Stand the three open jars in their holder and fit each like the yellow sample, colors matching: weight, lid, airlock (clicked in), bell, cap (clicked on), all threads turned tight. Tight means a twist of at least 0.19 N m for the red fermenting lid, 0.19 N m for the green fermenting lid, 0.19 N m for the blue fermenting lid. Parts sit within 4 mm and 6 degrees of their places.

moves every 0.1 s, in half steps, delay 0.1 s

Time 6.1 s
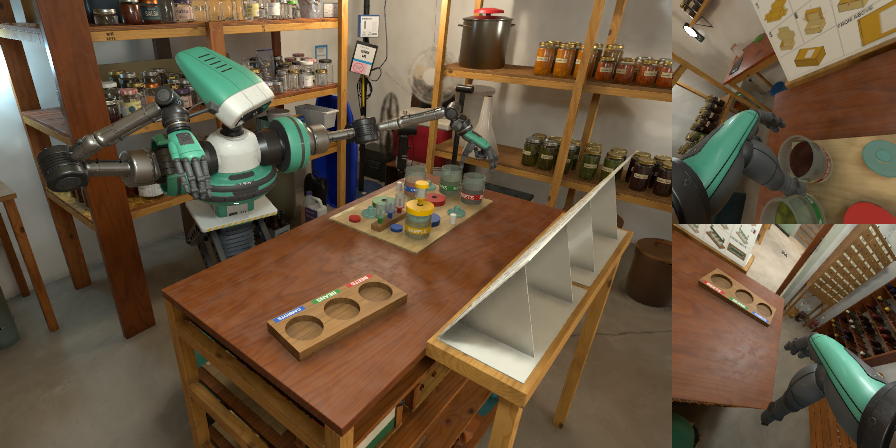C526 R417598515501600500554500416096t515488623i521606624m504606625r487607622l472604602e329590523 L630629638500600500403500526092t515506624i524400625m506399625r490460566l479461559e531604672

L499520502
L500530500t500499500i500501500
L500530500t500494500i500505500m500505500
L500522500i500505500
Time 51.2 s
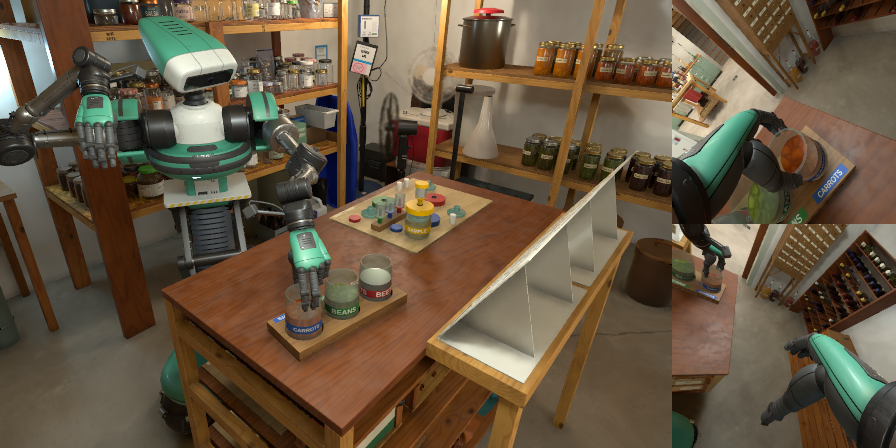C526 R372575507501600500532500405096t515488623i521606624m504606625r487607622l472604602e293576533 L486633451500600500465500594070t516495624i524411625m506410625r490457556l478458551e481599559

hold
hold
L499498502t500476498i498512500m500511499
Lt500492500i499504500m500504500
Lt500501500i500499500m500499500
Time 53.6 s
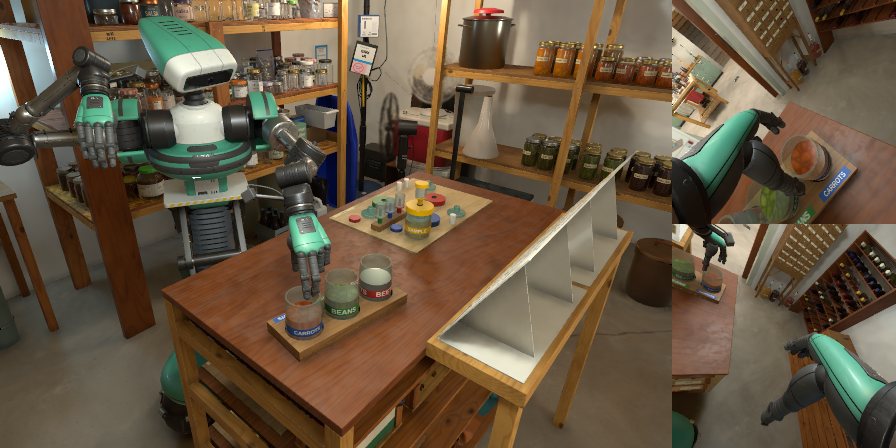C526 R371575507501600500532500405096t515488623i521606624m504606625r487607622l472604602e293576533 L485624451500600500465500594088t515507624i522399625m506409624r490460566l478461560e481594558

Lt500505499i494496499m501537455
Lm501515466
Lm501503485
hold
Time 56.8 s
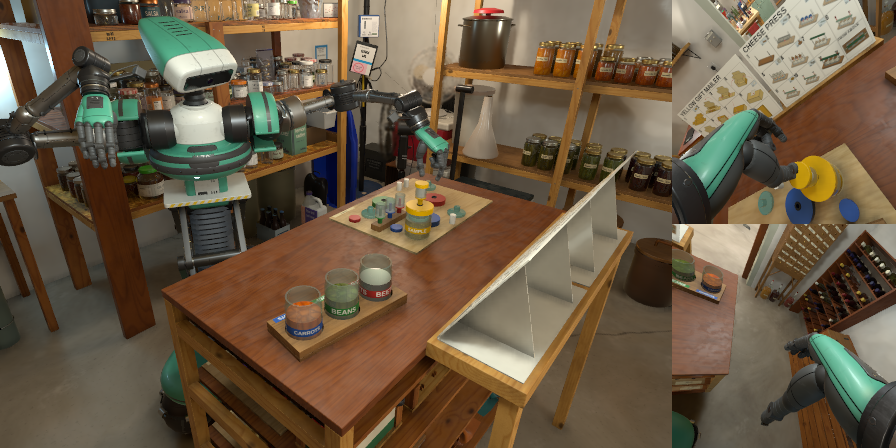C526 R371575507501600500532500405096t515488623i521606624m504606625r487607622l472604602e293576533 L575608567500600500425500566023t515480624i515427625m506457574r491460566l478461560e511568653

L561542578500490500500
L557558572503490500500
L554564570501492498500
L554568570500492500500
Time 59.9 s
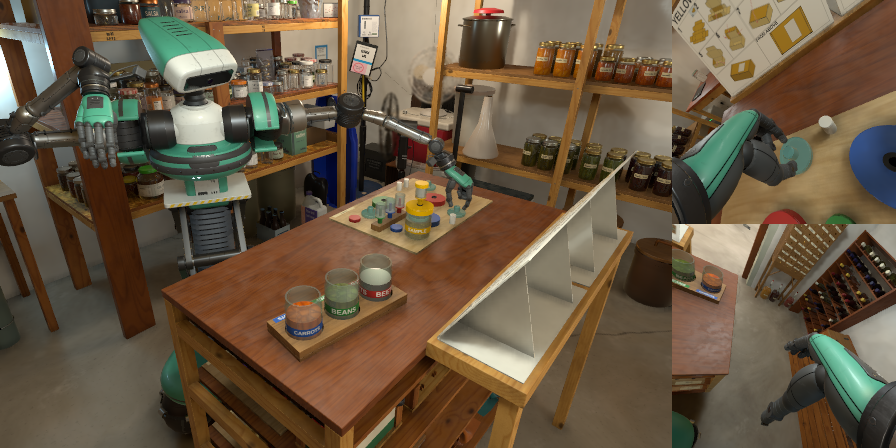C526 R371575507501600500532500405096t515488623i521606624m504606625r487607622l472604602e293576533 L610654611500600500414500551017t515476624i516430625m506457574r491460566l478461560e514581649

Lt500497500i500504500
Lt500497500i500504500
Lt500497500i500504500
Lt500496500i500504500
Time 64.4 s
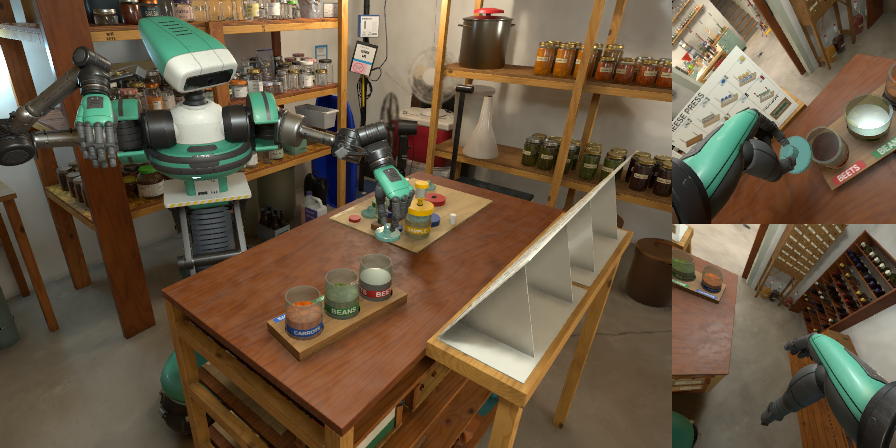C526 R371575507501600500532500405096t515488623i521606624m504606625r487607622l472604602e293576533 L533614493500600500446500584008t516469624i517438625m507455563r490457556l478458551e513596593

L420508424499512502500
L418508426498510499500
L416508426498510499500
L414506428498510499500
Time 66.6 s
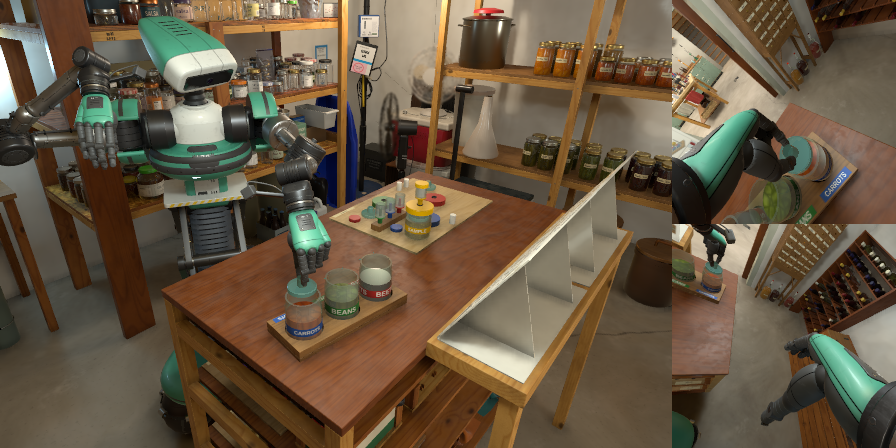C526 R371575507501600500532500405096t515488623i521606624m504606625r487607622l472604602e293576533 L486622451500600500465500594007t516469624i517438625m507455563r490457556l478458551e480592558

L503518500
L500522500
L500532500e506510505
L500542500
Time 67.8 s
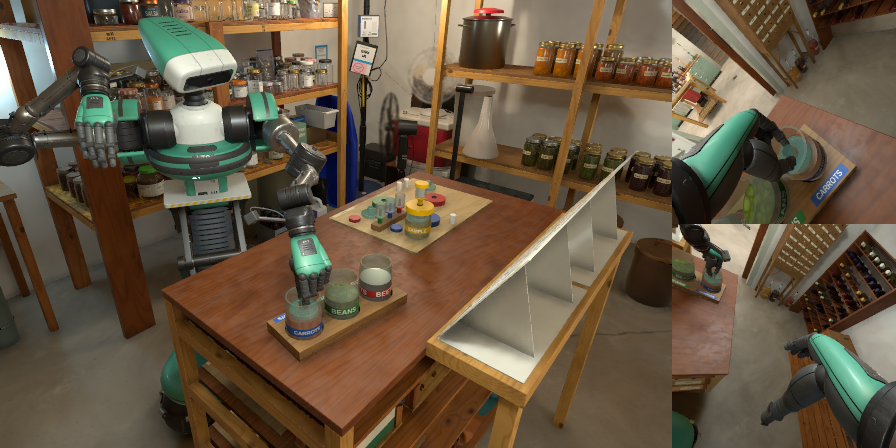C526 R371575507501600500532500405096t515488623i521606624m504606625r487607622l472604602e293576533 L486637451500600500465500594007t516469624i517438625m507455563r490457556l478458551e481598559

Lt502488496i501512496
Lt501496499i500504499
Lt500501500i500499500
Lt500501500
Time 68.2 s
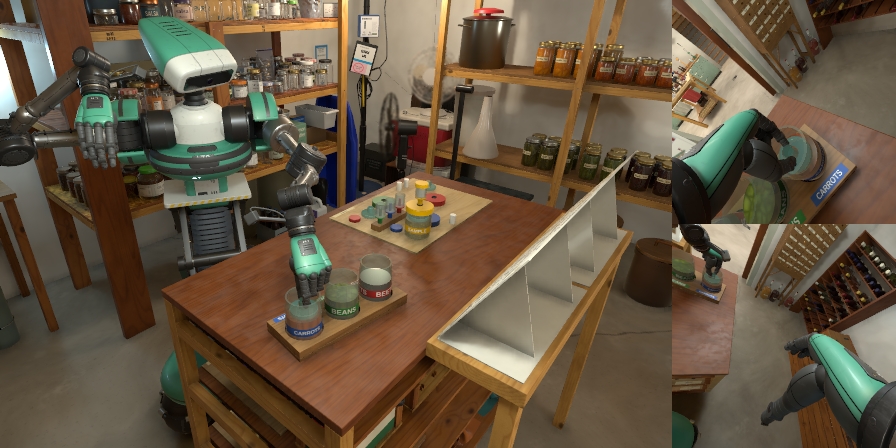C526 R371575507501600500532500405096t515488623i521606624m504606625r487607622l472604602e293576533 L486637451500600500465500594008t516470624i516438625m507455563r490457556l478458551e481598559

Lt500501500i501498500
L500496503t500502500i500498500
L500480503t500504500i500497500
L502462504
L513448516500498500500t500507500i500493500m500501504r500500503l501501503
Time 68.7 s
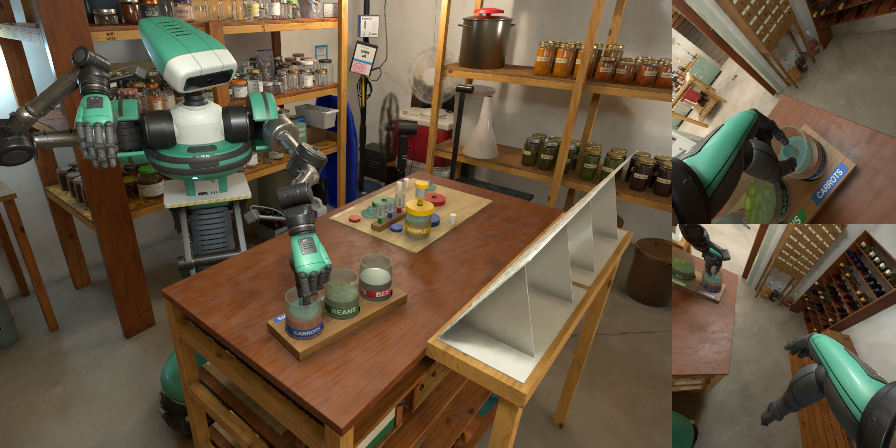C526 R371576507501600500532500405096t515488623i521606624m504606625r487607622l472604602e293576533 L486635451500600500465500594013t516472624i516434625m507455563r490457556l478458551e482598559

L530446532500496500500t499506500i499494500m500502507r500501504l500501503
L548458555500494500500m500502508r500502507l501502506
L564472573500492500500i499498500m500500506l500501503
L570482582500490500500m500499504r500499503l500500503
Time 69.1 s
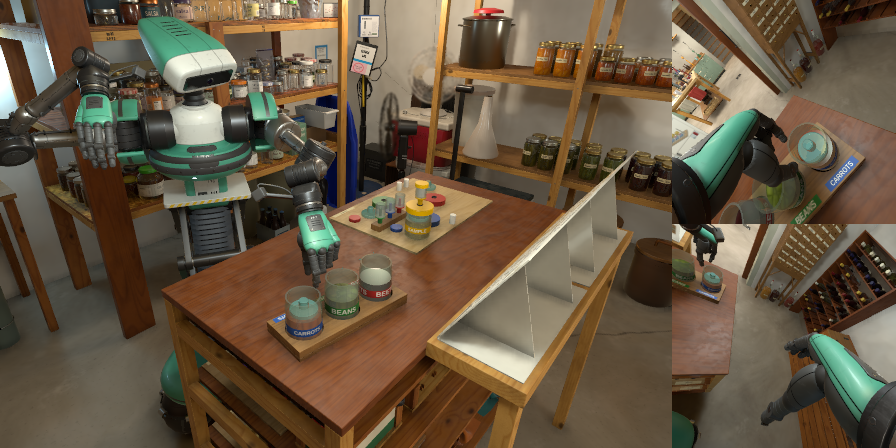C526 R371576507501600500532500405096t515488623i521606624m504606625r487607622l472604602e293576533 L492625458500600500462500593022t516479624i516428625m507457569r490459560l478460554e490597564

L570486585502490501500m500499503r500500502l500500502e567506573
L567486585502490501500r500500502
L567484585503490500500r500501503
L566488587503490500500r500501501l501500501
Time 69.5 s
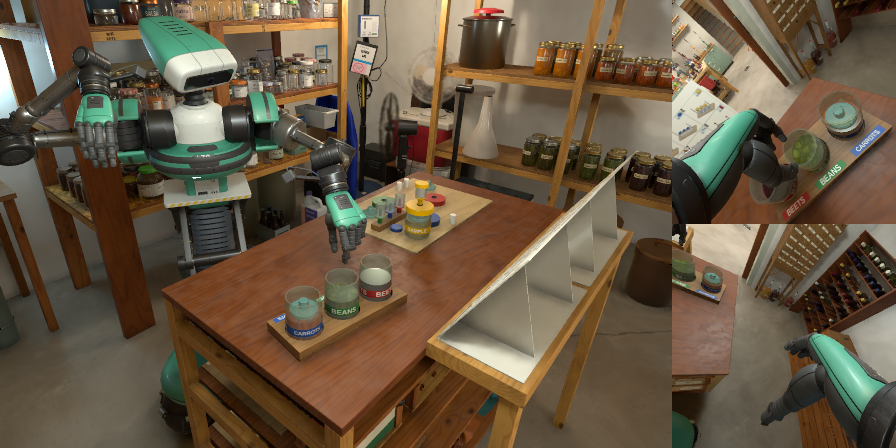C526 R372575507501600500532500405096t515488623i521606624m504606625r487607622l472604602e293576533 L507621476500600499455501589023t515480624i515427625m507456574r490459564l478460558e505599580

L566486587502490501500r500501501
L565486589502490501500
L563486587500490500500l500501501
L560486588500490500500
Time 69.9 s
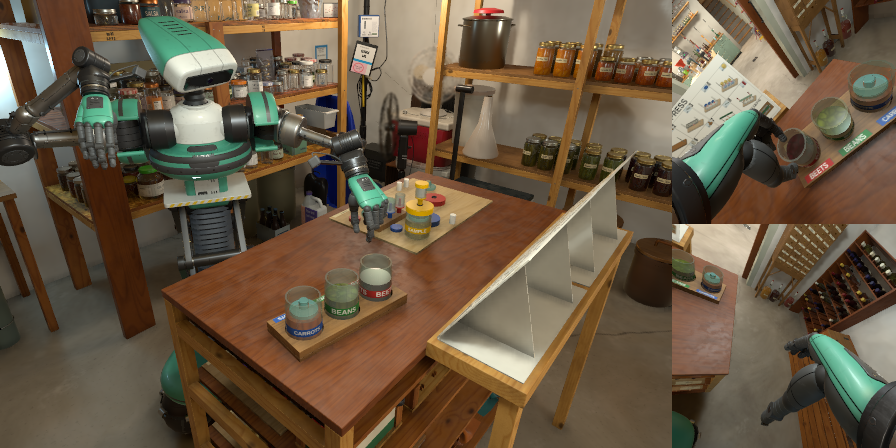C526 R371576507501600500532500405096t515488623i521606624m504606625r487607622l472604602e293576533 L521618495500600500448500586023t515480624i515427625m507456574r490460566l479460559e514599597

L559486589502492501500
L558486591503492500500
L558486591503490500500
L555486591502490501500
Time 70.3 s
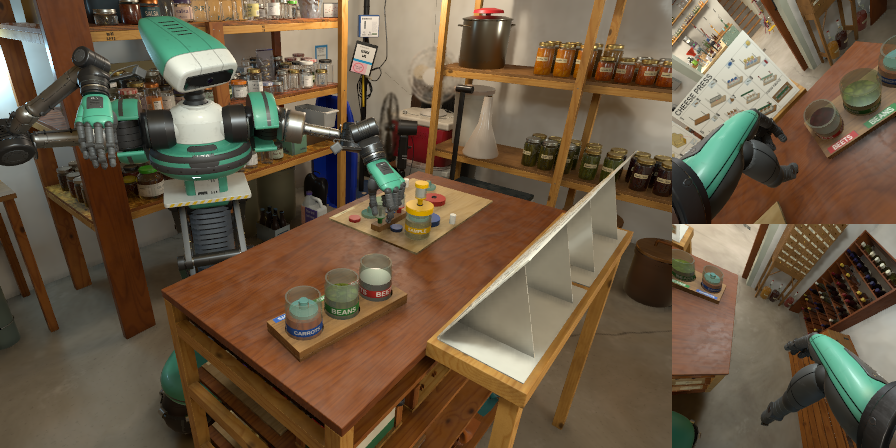C526 R371575507501600500532500405096t515488623i521606624m504606625r487607622l472604602e293576533 L534616515500600500442501582023t515480624i515427625m507456574r490460566l478461560e519594617

L555486591502490501500
L554484593500490500500
L552484594500490500500
L551486596502490501500e473440581
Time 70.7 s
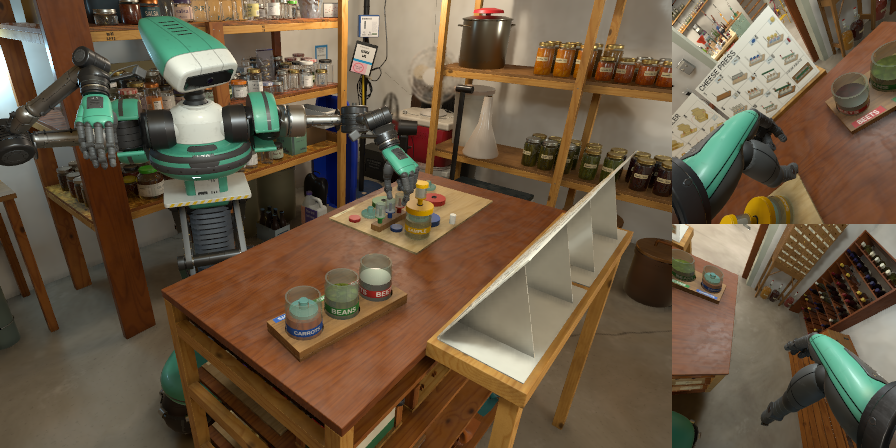C526 R371575507501600500532500405096t515488623i521606624m504606625r487607622l472604602e293576533 L546613535500600500436500577023t515480624i515427625m507456574r490460566l478461560e518583637

L550486594502490501500e469450570
L550486594500490500500e464456566
L548486596501490498500
L547486597501488498500
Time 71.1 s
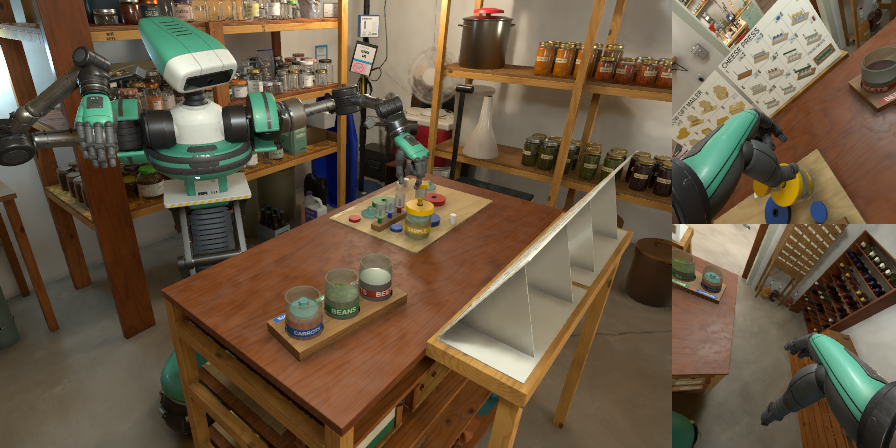C526 R371575507501600500532500405096t515488623i521606624m504606625r487607622l472604602e293576533 L556610554500600500431500573023t515480624i515427625m507456574r490460566l478461560e511570654

L546490596500488500500
L544502598500490500500
L543514597502490501500
L541524595502490501500
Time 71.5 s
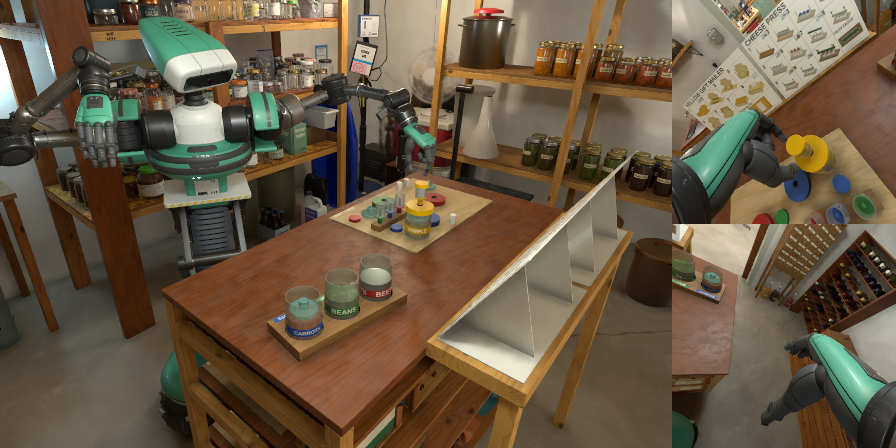C526 R371575507501600500532500405096t515488623i521606624m504606625r487607622l472604602e293576533 L567609578500600499425501566023t515480624i515427625m507456574r490460566l478461560e502564665

L540534594500490500500
L537538594501490498500
L534538595501490498500
L534536595500492500500
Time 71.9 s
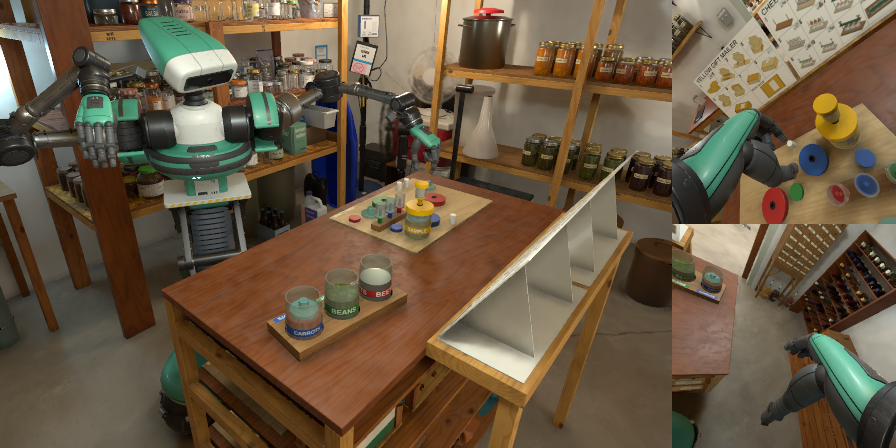C526 R371575507501600500532500405096t515488623i521606624m504606625r487607622l472604602e293576533 L575615596500600500421500561023t515480624i515427625m507456574r490460566l478461560e495564672

L533536596500490500500
L533538596501490498500
L530538596501490498500
L530536596500490500500
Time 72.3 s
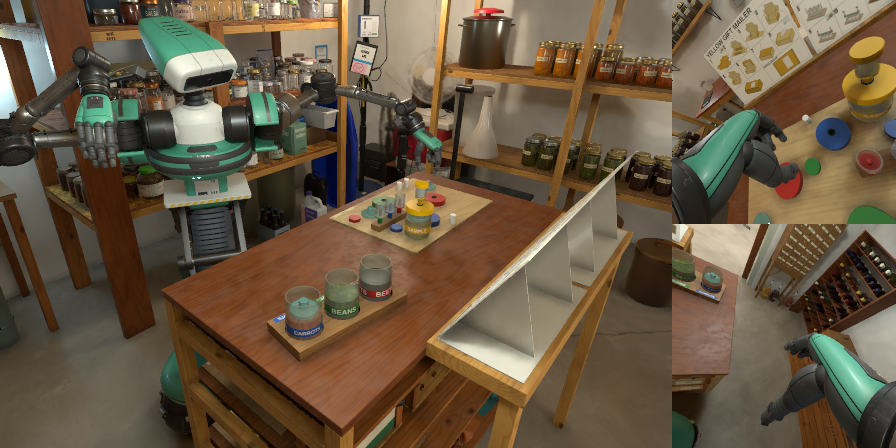C526 R371575507501600500532500405096t515488623i521606624m504606625r487607622l472604602e293576533 L583624620500600500416500554023t515480624i515427625m507456574r490460566l478461560e491566677

L529536598500490500500
L529538598501490498500
L526538598503490500500
L524536597502490501500
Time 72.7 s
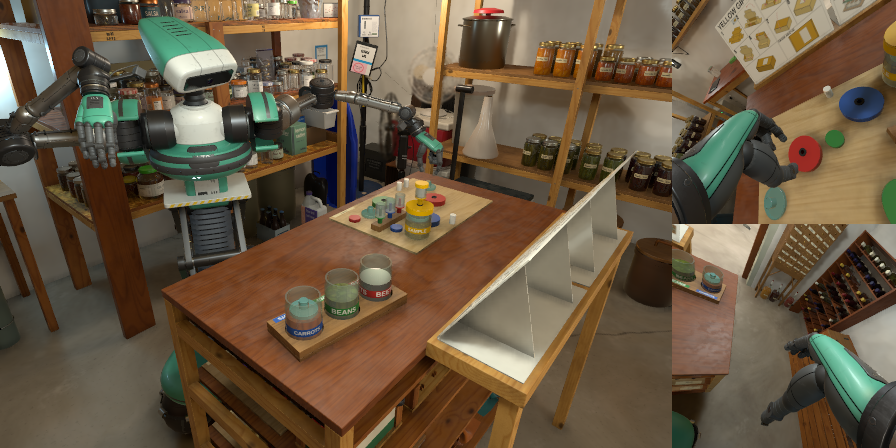C526 R371575507501600500532500405096t515488623i521606624m504606625r487607622l472604602e293576533 L589633642500600499412500548023t515480624i515427625m507456574r490460566l478461560e489572680

L524536597500490500500
L523536596501492498500
L521536589501492498500
L514532568501494498500
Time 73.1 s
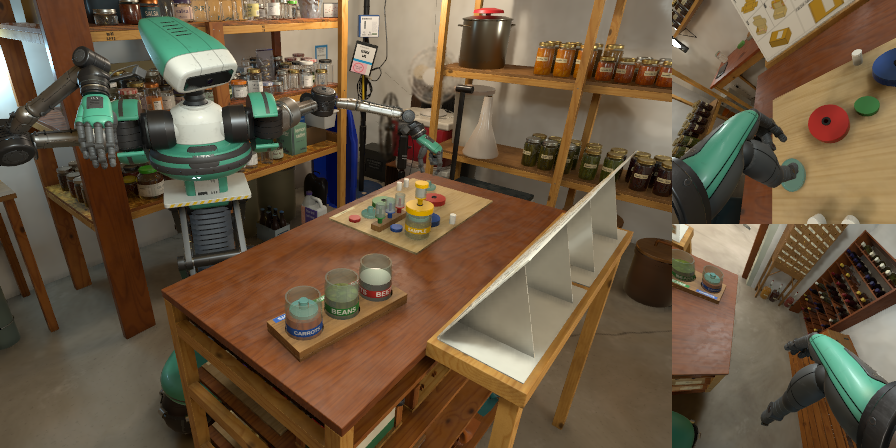C526 R371575507501600500532500405096t515488623i521606624m504606625r487607622l472604602e293576533 L594642663500600500409500542023t515480624i515427625m507456574r490460566l478461560e490580680

L507524542500496500500
L503512518
L501504506
hold
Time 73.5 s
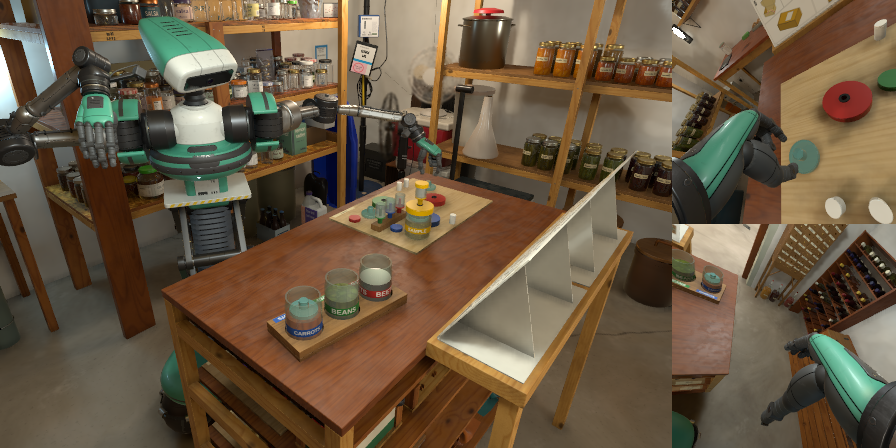C526 R371575507501600500532500405096t515488623i521606624m504606625r487607622l472604602e293576533 L596647673500600499408500539023t515480624i515427625m507456574r490460566l478461560e492585679

L500498500
L501500498
L501512496
L499524492
L499528494
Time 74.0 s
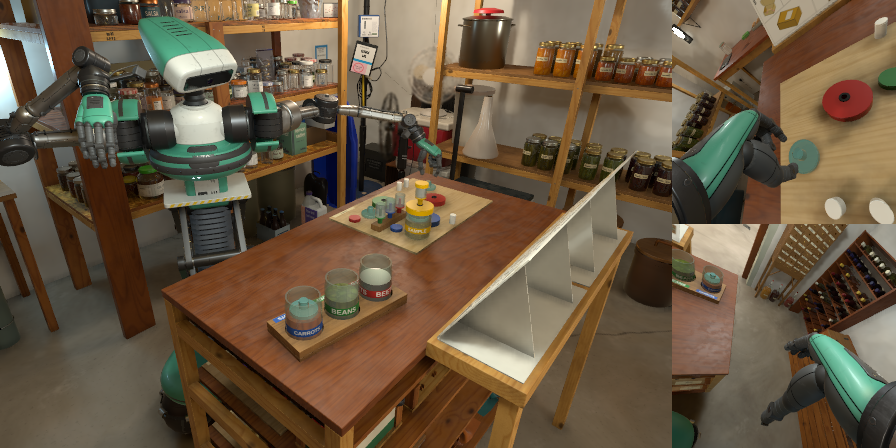C526 R371575507501600500532500405096t515488623i521606624m504606625r487607622l472604602e293576533 L596648673500600500408500539023t515480624i515427625m507456574r490460566l478461560e492586679

L498528499t500497500i500503500
L500522500t500495500i500505500
L500514500i500505500
L500506500t500496500i500505500
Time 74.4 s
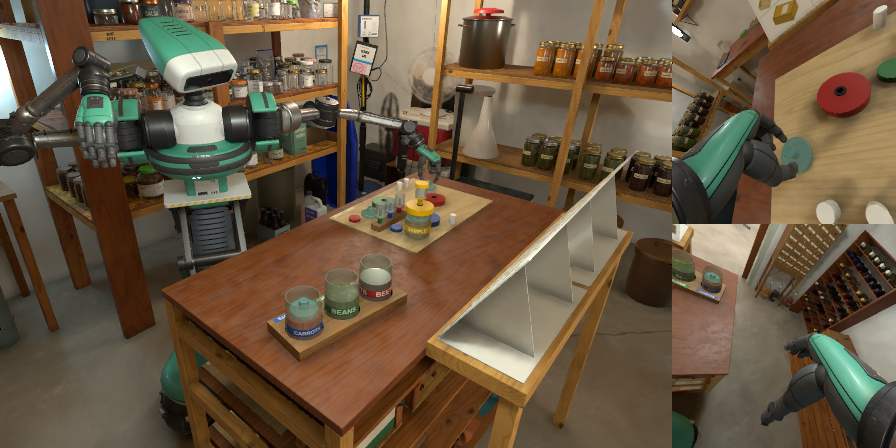C526 R371575507501600500532500405096t515488623i521606624m504606625r487607622l472604602e293576533 L596654672500600500408500539020t515478624i515429625m507456574r490460566l478461560e493588678

Lt500496500i500505500
Li500505500
Lt500496500i500505500
Lt499496500i500505500
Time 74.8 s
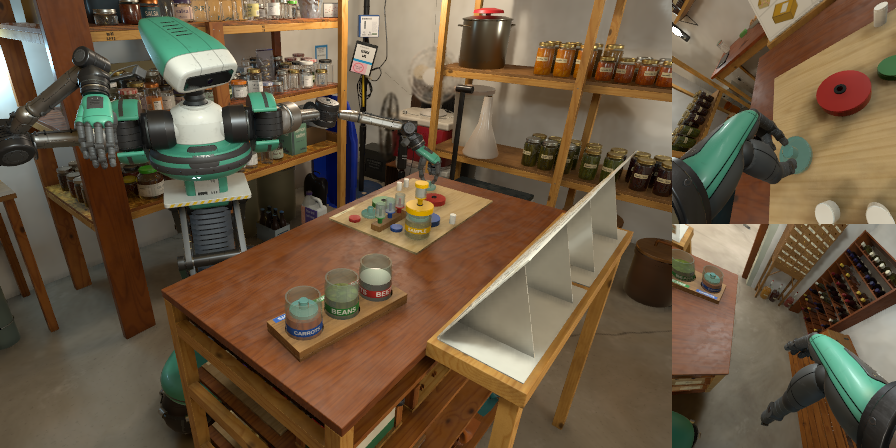C526 R371575507501600500532500405096t515488623i521606624m504606625r487607622l472604602e293576533 L596655672500600500408500539012t516473624i516435626m507456574r490460566l478461560e493589678

Lt500496500i500502500
Lt500497499i501505498
Lt501490497i502511496m500500497r500499498l501499498
Lt502484495i503517494r500500497
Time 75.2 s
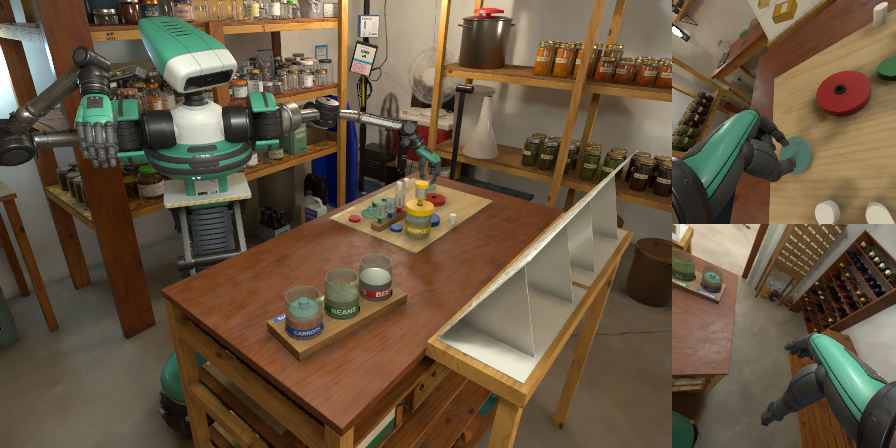C526 R371575507501600500532500405096t515488623i521606624m504606625r487607622l472604602e293576533 L596655672500600500408500539009t515471624i516438625m507456574r490460566l478461560e493589678

Lm500500497l501499497
Lt501483495i502516495m500500497r500500497
Lm500500497r500500497l501500498
Lm500500497r500500497l500500498
Lt502483495m500500497r500500497l500500498
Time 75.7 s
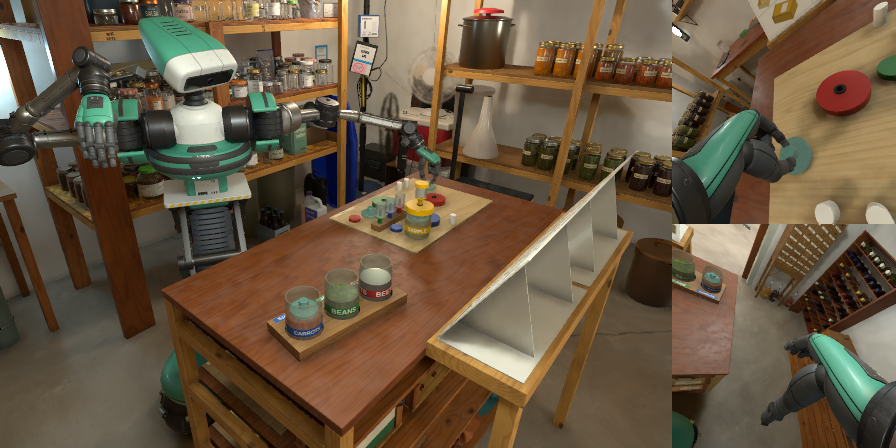C526 R371575507501600500532500405096t515488623i521606624m504606625r487607622l472604602e293576533 L596655672500600500408500539008t515470624i516439625m507456569r490460562l479460556e493589678

L500496500
L500480500m500500497r500499497l500499498
L499462494
L496448476i503516494m500500497r500499498l500499498
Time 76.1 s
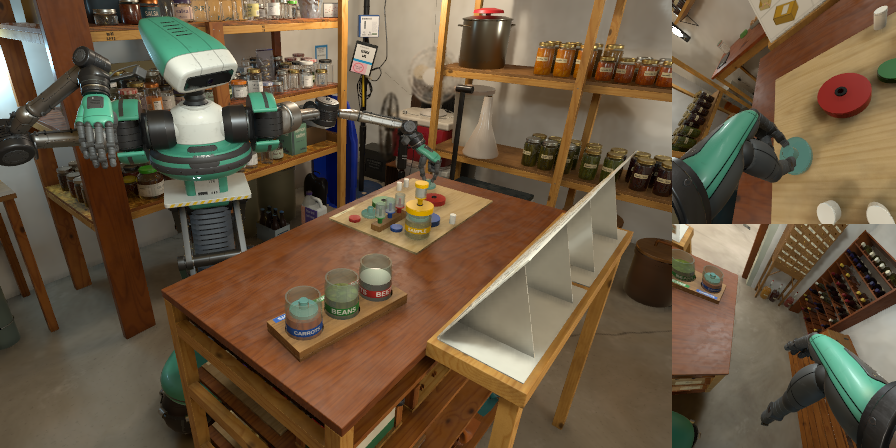C526 R372575507501600500532500405096t515488623i521606624m504606625r487607622l472604602e293576533 L596652672500600499408500539008t515470624i516439625m507456566r490460559l478459553e493588679

L491444454
L487446430
L485450411500502500500m500499499r500499499l500499499
L481452402
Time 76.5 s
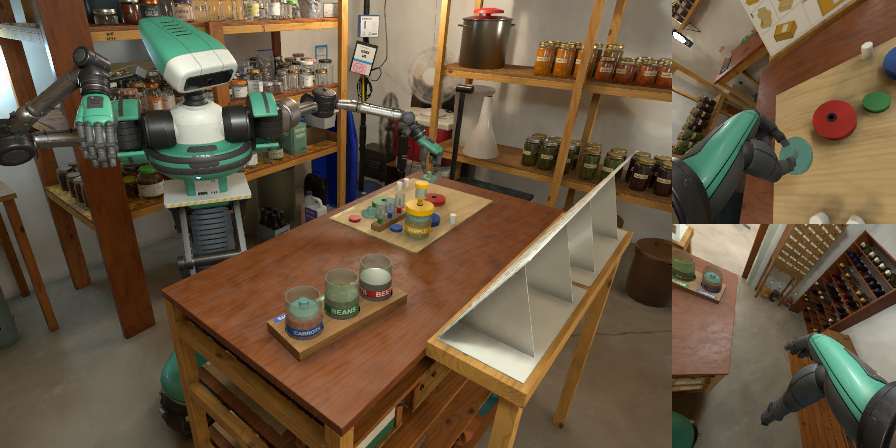C526 R371575507501600500532500405096t515488623i521606624m504606625r487607622l472604602e293576533 L594641660500600500408500539008t515470624i516439625m507456563r490459557l478459552e490580680

L480452401500502500500
L479452403r499499499
L477452404499504502500e507458485
L477452404
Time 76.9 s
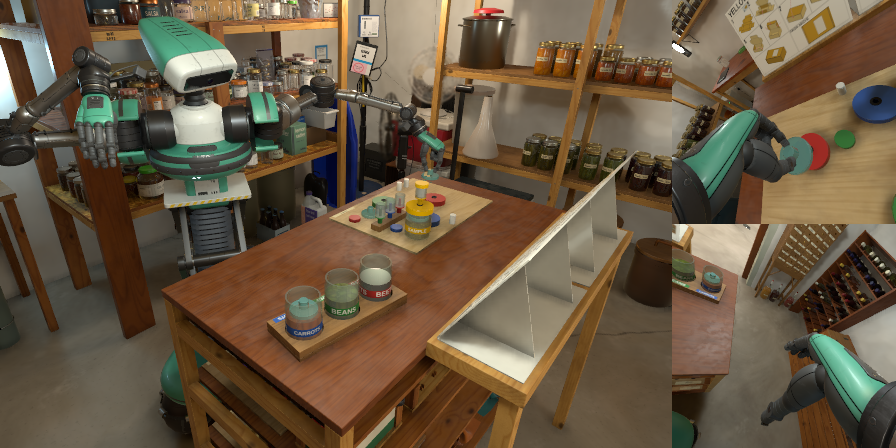C526 R371575507501600500532500405096t515488623i521606624m504606625r487607622l472604602e293576533 L590630639500600501408500540008t516470624i516439625m507455563r490458556l478458551e490570679

L476454403
R500500500 L474454405500502500500
L473452406
L472452408499502502500
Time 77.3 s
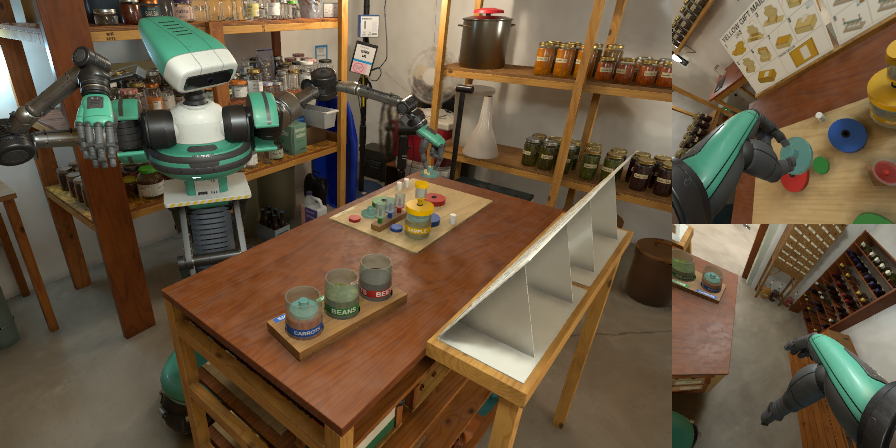C526 R372575507501600500532500405096t515488623i521606624m504606625r487607622l472604602e293576533 L585620618500600501409500542008t516470624i516439625m507455563r489458556l478458551e492562675

L470452406
L470452406500502500500
L469454408500504500500
L465456407
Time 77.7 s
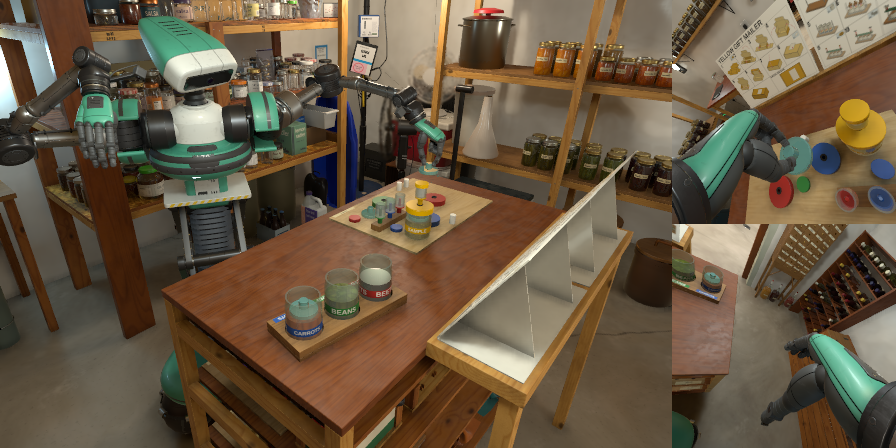C526 R372575507501600500532500405096t515488623i521606624m504606625r487607622l472604602e293576533 L579610600500600501409500542008t516470624i516439625m507455563r489458556l478458551e496558669

L465462407
L462478404498502499500
L460492400
L460498400499502502500t503483495r500499500
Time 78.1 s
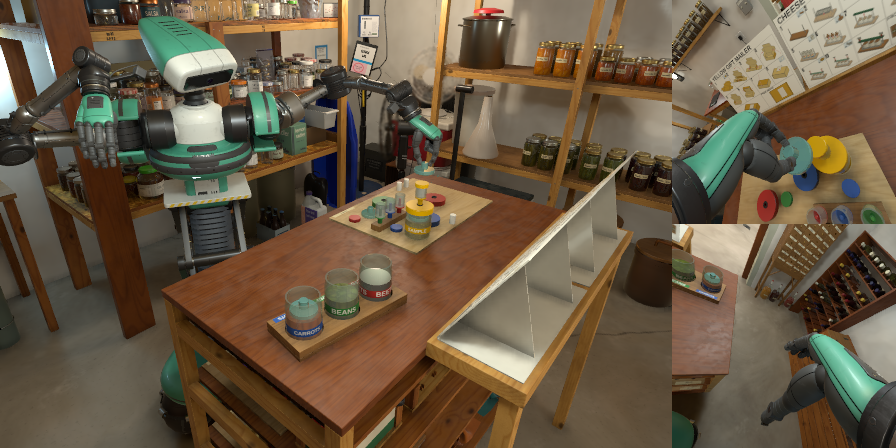C526 R371575507501600500532500405096t515488623i521606624m504606625r487607622l472604602e293576533 L571603577500600500410500544008t516470624i516439625m507455563r489458556l478458551e503558661

L457502401499504502500
L456506402500504500500
L454510404
L457514411498502499500
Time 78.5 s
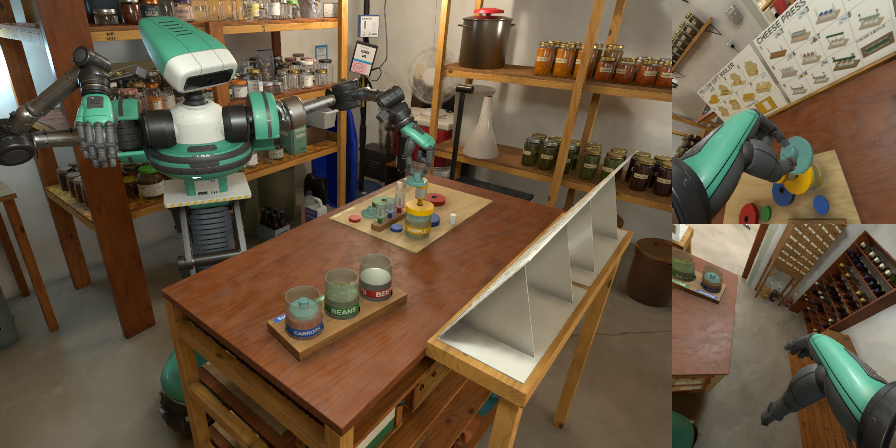C526 R372575507501600500532500405096t515488623i521606624m504606625r487607622l472604602e293576533 L561603555500600501411500546008t517470624i516439625m507455563r490457556l478458551e512567649

L458514415e529636397
L455514412
L449512404
L446516405500502500500
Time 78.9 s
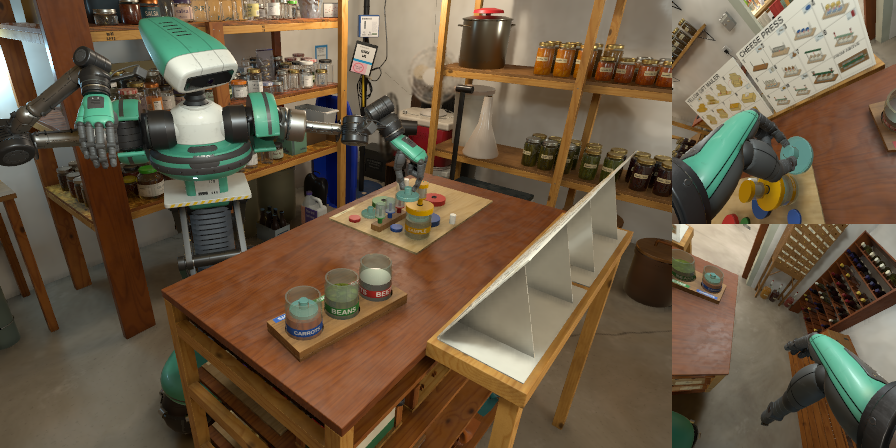C526 R372575507501600500532500405096t515488623i521606624m504606625r487607622l472604602e293576533 L553607538500600500411500546008t517470624i516439625m507455563r490457556l478458551e519593627

L443514405500504500500
L442516407
L442516409497502500500
L442516409497502500500
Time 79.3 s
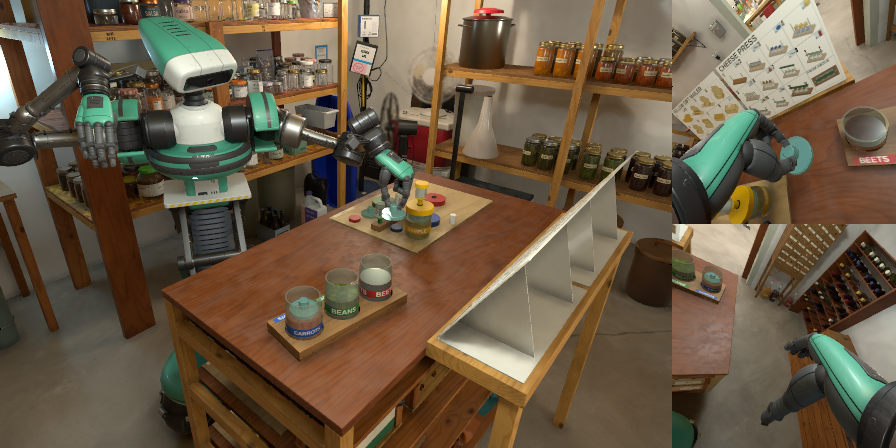C526 R371575507501600500532500405096t515488623i521606624m504606625r487607622l472604602e293576533 L539611514500600501412499548008t517470624i516439625m507455563r490457556l478458551e515602604

L441516411
L440518412500502500500
L438518414
L437516413498502499500
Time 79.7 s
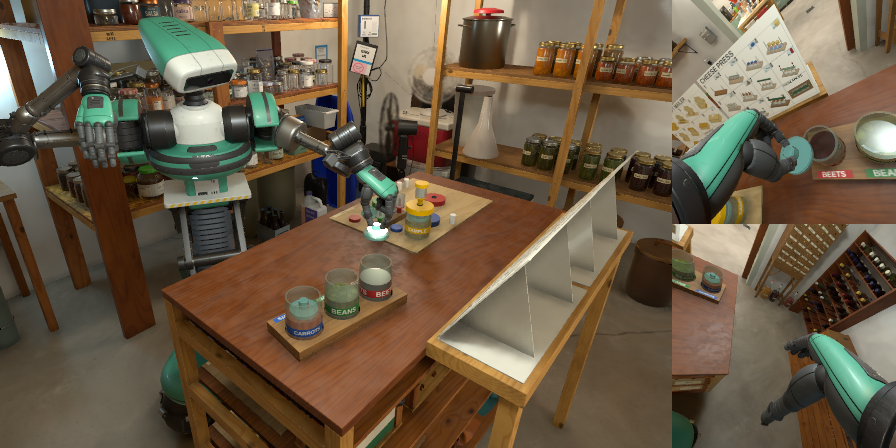C526 R372575507501600500532500405096t515488623i521606624m504606625r487607622l472604602e293576533 L527615495499600501413499549008t517470624i516439625m507455563r490457556l478458551e507604586

L436516414498504499500
L437518418e448482437
L438520424
L451520442
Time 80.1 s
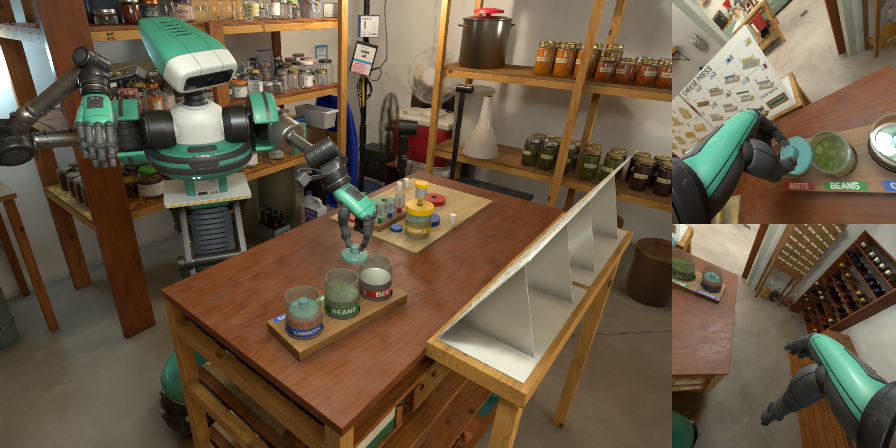C526 R372575507501600500532500405096t515488623i521606624m504606625r487607622l472604602e293576533 L515618478500600501414500551008t517470624i516439625m507455563r490457556l478458551e496601571

L468522464499502502500
L488514483
L498506496t500483495
hold
